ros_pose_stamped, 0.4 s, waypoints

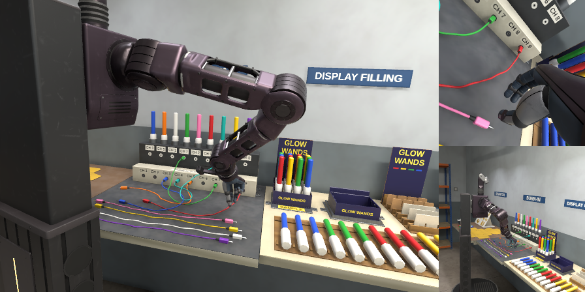R 336 -275 70, 1 -12 -99, 99 10 0, 20, tips 13 23 105, 20 55 105, 5 56 105, -8 33 56, -18 33 50. Base. Camera -379 -569 421, 88 43 -20, 45 -89 5
pose: {position: {x: 0.3363, y: -0.2750, z: 0.0696}, orientation: {x: 0.670, y: 0.740, z: -0.042, w: 0.045}}
gripper: {position: 0.0198}
thumb: {thumb_x: 0.0126, thumb_y: 0.0231, thumb_z: 0.1046}
index: {index_x: 0.0197, index_y: 0.0553, index_z: 0.1050}
middle: {middle_x: 0.0052, middle_y: 0.0556, middle_z: 0.1052}
ring: {ring_x: -0.0081, ring_y: 0.0334, ring_z: 0.0555}
little: {little_x: -0.0182, little_y: 0.0329, little_z: 0.0500}
base: {forward: 0.0000, left: 0.0000, turn_left: 0.000}

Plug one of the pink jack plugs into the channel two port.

pose: {position: {x: 0.3164, y: -0.2901, z: 0.0548}, orientation: {x: 0.608, y: 0.784, z: -0.039, w: 0.117}}
thumb: {thumb_x: 0.0126, thumb_y: 0.0226, thumb_z: 0.1046}
index: {index_x: 0.0197, index_y: 0.0551, index_z: 0.1050}
middle: {middle_x: 0.0051, middle_y: 0.0559, middle_z: 0.1052}
ring: {ring_x: -0.0081, ring_y: 0.0334, ring_z: 0.0549}
little: {little_x: -0.0181, little_y: 0.0329, little_z: 0.0500}
base: {forward: 0.0002, left: 0.0001, turn_left: 0.000}
